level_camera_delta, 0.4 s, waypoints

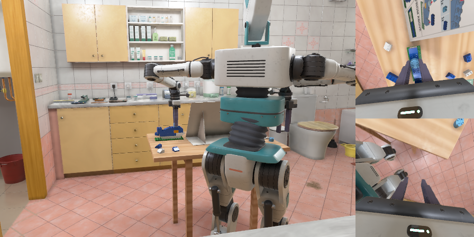R 553 330 1314, 0 100 0, 93 0 37, 46. L -19 370 1688, 0 100 0, 18 0 -98, 29. Base. Camera 475, 0 19 98, 100 1 0

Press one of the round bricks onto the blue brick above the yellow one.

R499501500500501500500 L500509499500500500472 B500500500
